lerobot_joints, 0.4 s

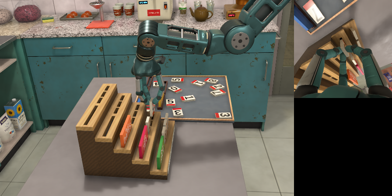R joints -22 33 70 -29 -92 -114, 544 155 128, -11 12 -99, -66 74 16, 7, tips 0 -9 151, 14 8 152, -9 5 151. Torso joints 833. Base. Camera 179 1066 644, 34 -82 -46, -93 -35 -6
{"j1.pos": -22.0, "j2.pos": 33.0, "j3.pos": 70.3, "j4.pos": -28.7, "j5.pos": -91.9, "j6.pos": -113.5, "grip.pos": 5, "thumb_x.pos": 0.0, "thumb_y.pos": -9.0, "thumb_z.pos": 151.0, "index_x.pos": 13.8, "index_y.pos": 8.0, "index_z.pos": 152.1, "middle_x.pos": -8.7, "middle_y.pos": 5.1, "middle_z.pos": 150.7, "t1.pos": 833.5, "forward.pos": 0.0, "left.pos": 0.0, "turn_left.pos": 0.0}

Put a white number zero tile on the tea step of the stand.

{"j1.pos": -22.3, "j2.pos": 32.8, "j3.pos": 68.9, "j4.pos": -29.5, "j5.pos": -90.1, "j6.pos": -113.6, "grip.pos": 0, "thumb_x.pos": 1.0, "thumb_y.pos": -4.7, "thumb_z.pos": 149.2, "index_x.pos": 0.9, "index_y.pos": -2.0, "index_z.pos": 144.4, "middle_x.pos": -3.7, "middle_y.pos": 8.0, "middle_z.pos": 149.1, "t1.pos": 833.5, "forward.pos": 0.0, "left.pos": 0.0, "turn_left.pos": 0.0}
